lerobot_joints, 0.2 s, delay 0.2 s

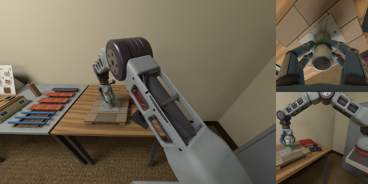R joints -37 53 66 0 61 164, 842 432 923, 0 0 -100, -59 -81 0, 39, tips 19 -27 146, 18 29 146, -18 28 146, -18 -28 146. Torso joints 420. Base. Camera 294 191 1406, 80 1 -60, 1 -100 0
{"j1.pos": -37.5, "j2.pos": 53.1, "j3.pos": 66.1, "j4.pos": -0.2, "j5.pos": 60.7, "j6.pos": 163.6, "grip.pos": 31, "thumb_x.pos": 18.8, "thumb_y.pos": -26.6, "thumb_z.pos": 146.3, "index_x.pos": 18.4, "index_y.pos": 28.8, "index_z.pos": 146.1, "middle_x.pos": -18.4, "middle_y.pos": 28.4, "middle_z.pos": 146.1, "ring_x.pos": -18.4, "ring_y.pos": -27.9, "ring_z.pos": 146.2, "t1.pos": 420.4, "forward.pos": 0.0, "left.pos": 0.0, "turn_left.pos": 0.0}

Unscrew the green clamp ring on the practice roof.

{"j1.pos": -37.5, "j2.pos": 53.1, "j3.pos": 66.2, "j4.pos": -0.2, "j5.pos": 60.6, "j6.pos": 150.2, "grip.pos": 18, "thumb_x.pos": 18.5, "thumb_y.pos": 6.1, "thumb_z.pos": 131.0, "index_x.pos": 18.4, "index_y.pos": -17.4, "index_z.pos": 121.7, "middle_x.pos": -18.4, "middle_y.pos": -17.5, "middle_z.pos": 121.8, "ring_x.pos": -18.4, "ring_y.pos": 17.1, "ring_z.pos": 122.2, "t1.pos": 420.4, "forward.pos": 0.0, "left.pos": 0.0, "turn_left.pos": 0.0}
